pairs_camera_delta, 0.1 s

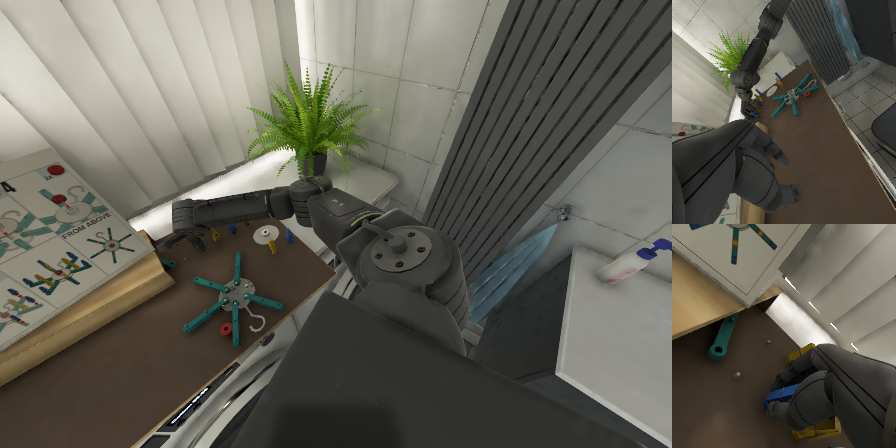R -418 63 685, -1 68 73, -73 -50 46, 7, tips 13 28 104, 20 47 105, 6 47 105, -8 33 51, -17 33 46. L -518 302 234, 0 68 73, -46 65 -61, 14, tips 12 -21 104, 12 -58 105, 6 -36 62, -8 -34 55, -18 -33 50. Base. Head -63 47. Camera 583, 0 -69 -73

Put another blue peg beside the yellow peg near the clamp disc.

R: position x=+2 y=-17 z=-19 rotation rx=-0.5 ry=-0.3 rz=-0.4 grip=-7 thumb thumb_x=+1 thumb_y=+12 thumb_z=-4 index index_x=-2 index_y=-6 index_z=-3 middle middle_x=-1 middle_y=-6 middle_z=-3 ring ring_x=+0 ring_y=+0 ring_z=-1 little little_x=+0 little_y=+0 little_z=-2 | L: position x=+0 y=+0 z=+0 grip=-1 thumb thumb_x=+0 thumb_y=+0 thumb_z=+0 index index_x=+0 index_y=+0 index_z=+0 middle middle_x=+0 middle_y=+0 middle_z=+0 ring ring_x=+0 ring_y=+0 ring_z=-1 little little_x=+0 little_y=+0 little_z=+0 | base forward=+0 left=+0 turn_left=+0.0
